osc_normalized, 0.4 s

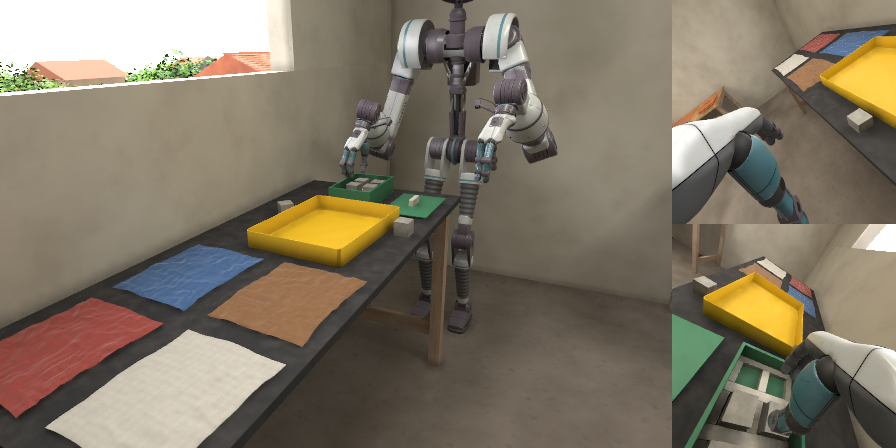R 563 -201 119, 0 -1 -100, 99 -11 0, 66, tips 21 15 153, 30 101 155, 6 101 155. L 723 350 214, 0 0 -100, -100 0 0, 119, tips 21 13 152, 30 -130 154, 6 -130 154. Base. Camera 2142 700 565, -79 -50 -35, -53 85 -3

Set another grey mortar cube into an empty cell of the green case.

[0.416, -0.194, 0.000, -0.001, -0.022, -0.201, -0.11, 0.000, 0.000, 0.000, 0.000, 0.000, 0.000, 0.000, 0.000, 0.000, 0.000, 0.000, 0.000, 0.000, 0.000, 0.000, -1.00, 0.000, 0.000, 0.000, 0.000, 0.000, 0.000, 0.000, 0.000, 0.000, 0.000, 0.000, 0.000]
